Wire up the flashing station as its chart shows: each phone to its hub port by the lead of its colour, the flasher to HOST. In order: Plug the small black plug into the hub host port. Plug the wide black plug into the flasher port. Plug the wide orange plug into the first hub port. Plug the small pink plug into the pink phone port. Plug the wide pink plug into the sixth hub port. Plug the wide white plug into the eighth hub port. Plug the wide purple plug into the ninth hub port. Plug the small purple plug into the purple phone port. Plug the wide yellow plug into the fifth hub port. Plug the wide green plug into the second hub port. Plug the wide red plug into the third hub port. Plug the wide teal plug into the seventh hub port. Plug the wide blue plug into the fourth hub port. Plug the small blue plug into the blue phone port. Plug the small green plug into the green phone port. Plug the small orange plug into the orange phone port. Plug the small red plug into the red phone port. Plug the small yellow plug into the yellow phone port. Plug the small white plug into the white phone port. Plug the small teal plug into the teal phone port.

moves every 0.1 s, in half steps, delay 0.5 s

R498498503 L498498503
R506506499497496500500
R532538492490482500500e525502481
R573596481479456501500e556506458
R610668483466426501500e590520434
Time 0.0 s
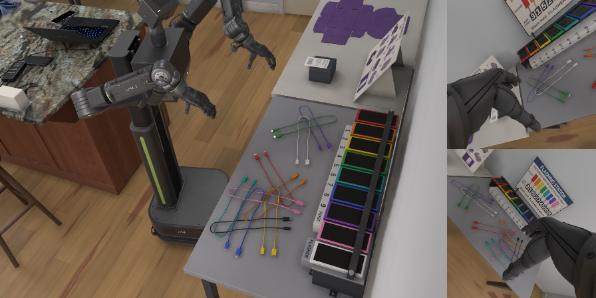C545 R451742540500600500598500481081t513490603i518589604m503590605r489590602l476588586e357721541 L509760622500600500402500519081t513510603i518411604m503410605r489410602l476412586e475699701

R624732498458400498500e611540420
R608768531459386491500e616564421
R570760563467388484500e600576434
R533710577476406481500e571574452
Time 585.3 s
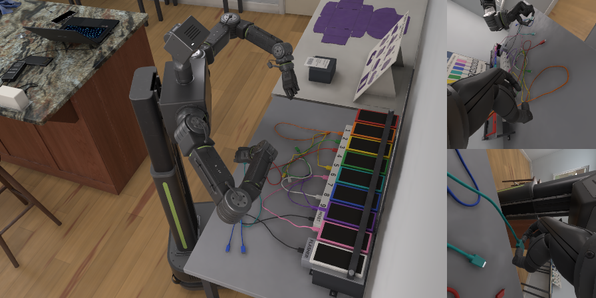C545 R488826553510583556402499519006t514526590i515550592m506538553r491536547l481535543e473777462 L542804626534594494517500599015t514480591i514441592m506463562r492466556l483467550e479754701

R544468479502554497500t502511495i503487492
R562464470504572495500
R581468462505588494500t502513494i503486491l501500500
R595478457506596492500t502516492i504484489m500500501
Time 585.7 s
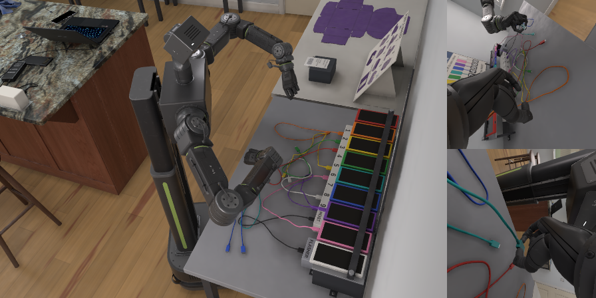C545 R497823548524582553409500541006t513526590i515550592m506538553r491536547l481535543e467772458 L542804626534594494517500599015t514480591i514441592m506463562r492466556l483467550e479754701

R603488454505600491500t502518490i504482486
R607496452505602491500t503521488i505480484l500500501
R610502451503600490500t503523486i505479482
R608506453503596490500t504525484i505477480
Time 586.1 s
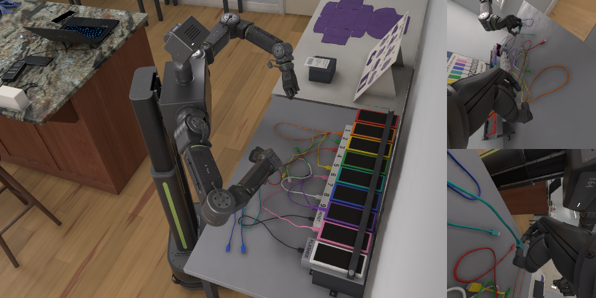C545 R506818544541580543427500568006t514526591i515550592m506538552r491537546l481535542e460766455 L542804626534594494517500599015t514480591i514441592m506463562r492466556l483467550e479754701

R603516456503580490500r500499500
R595526460503564490500e536538516
R573532468501540493500e532534515
R551532477499522494500
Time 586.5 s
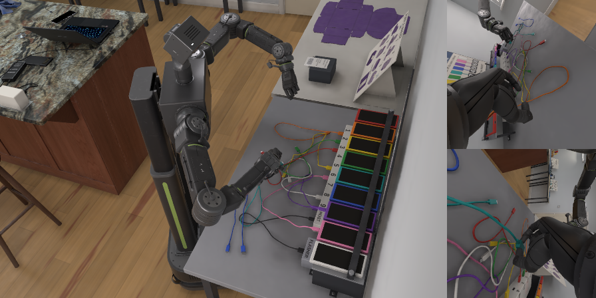C545 R524817535561578514476501597006t513526591i515550592m506538553r491537546l482535542e457764454 L542804626534594494517500599015t514480591i514441592m506463562r492466556l483467550e479754701

R538534481
R535538482
R538544481t505523485i505478482
R540546481t504519489i504481486m500500499r500501499l500500499
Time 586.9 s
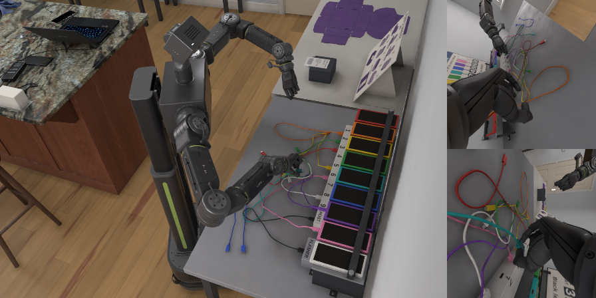C545 R541820527564576488519500598005t513526591i516550592m506538553r492536547l481535543e462770456 L542804626534594494517500599015t514480591i514441592m506463562r492466556l483467550e479754701

R536546483t503515493i503485490
R531540483t503514493
R519526489t503517490i504484488
Rt503517491r500500501
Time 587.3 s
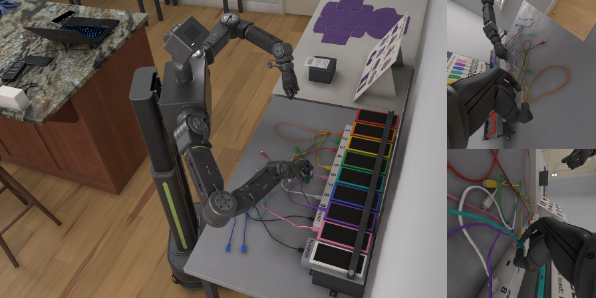C545 R548826524565575483525500597005t513526591i516550592m506538553r492536547l481535543e465774458 L542804626534594494517500599015t514480591i514441592m506463562r492466556l483467550e479754701

Rt502512494i503488492
Rt501512494
Rm500500501l501500501
hold
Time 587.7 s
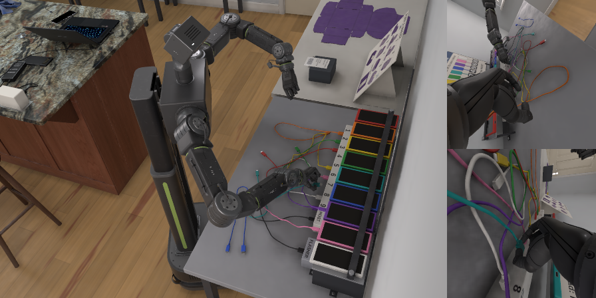C545 R554834521565574483525500597006t514526591i515550592m506538552r492537546l481535542e468776460 L542804626534594494517500599015t514480591i514441592m506463562r492466556l483467550e479754701

hold
R503500500498500499500
R508500499496498499500
R510498497
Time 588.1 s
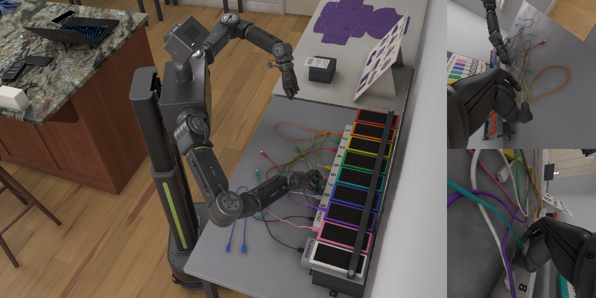C545 R555835520565574483525500597006t514525591i515550591m506538552r492537547l481535542e468777460 L542804626534594494517500599015t514480591i514441592m506463562r492466556l483467550e479754701

R507498498
R502500497
R501500496
R499502494500502500500
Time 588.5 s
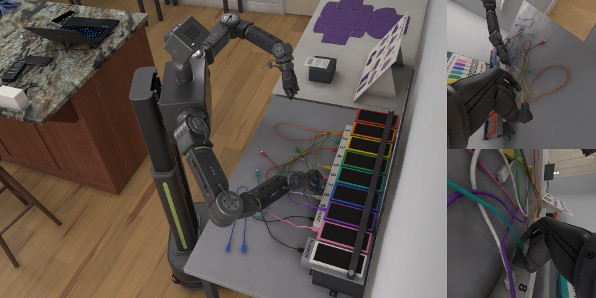C545 R555835520565574483525500597006t514525591i515550591m506538553r492537547l482535543e469777460 L542804626534594494517500599015t514480591i514441592m506463562r492466556l483467550e479754701

R499502494500506503500
R499502494503508510500
R501500496502510514500
R504496498500514520500
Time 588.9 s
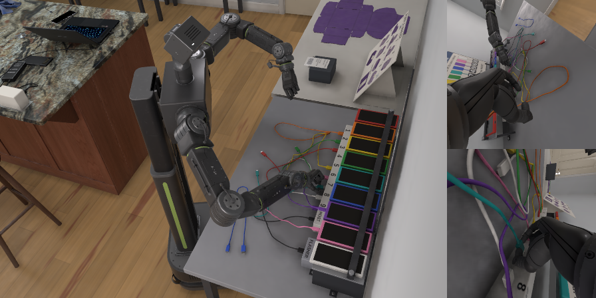C545 R557835520565574482524502597006t514526591i515550591m506538553r492537547l482535543e470777460 L542804626534594494517500599015t514480591i514441592m506463562r492466556l483467550e479754701

R507492501494516523500t503515493i503486491
R509488502494512518500t503517491i503484488
R509488502t503520489i504482486
R508496499510504500500t503522487i505480485
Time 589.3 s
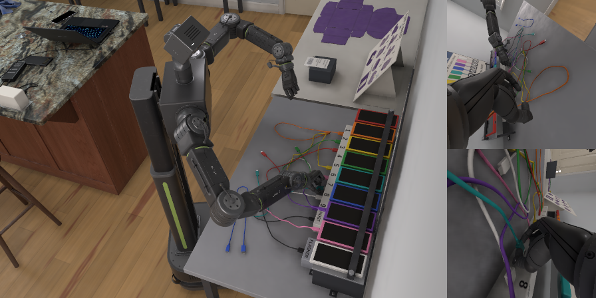C545 R557835519562576481527502596006t513526591i515550591m506538553r492537547l482535543e470777461 L542804626534594494517500599015t514480591i514441592m506463562r492466556l483467550e479754701

R507506498522502492500t503524485i505479483
R507508495522500492500t503526484i505478482
R507506495512500494500
R508498496493500502500
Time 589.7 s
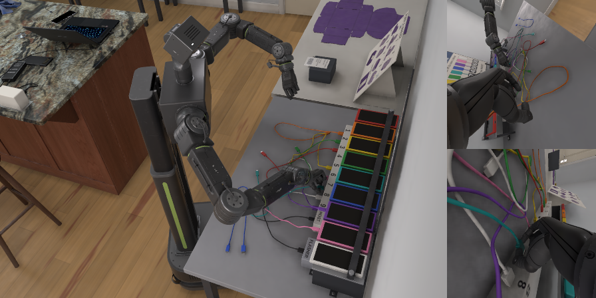C545 R558834519552582475533507594006t514526590i516550591m506538553r492537547l482535543e474776462 L542804627534594494517500599015t514480591i514441592m506463562r492466556l483467550e479754701

R508494496481500508500
R509496495485500506500
R509502495496500502500
R507504495502500497500
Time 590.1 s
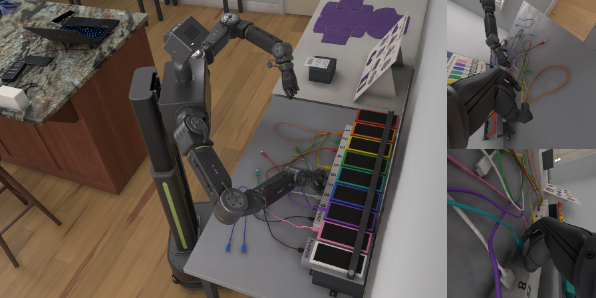C545 R558834520554582482534498594006t516526591i515550591m506538553r492537547l482535543e472777461 L541804627534594494517500599015t514480591i514441592m506463562r492466556l483467550e479754701

hold
hold
hold
hold
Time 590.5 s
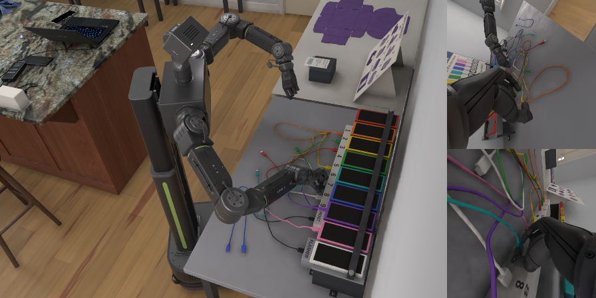C545 R559834520551582477534505594006t516526591i516550591m506538553r492537547l482535543e474777462 L542804627534594494517500599015t514480591i514441592m506463562r492466556l483467550e479754701

R504502495t500514493i503487492
R502500497t499500500i500499500
R500500497t500499500i500501500
R496500499t500498500i500502500
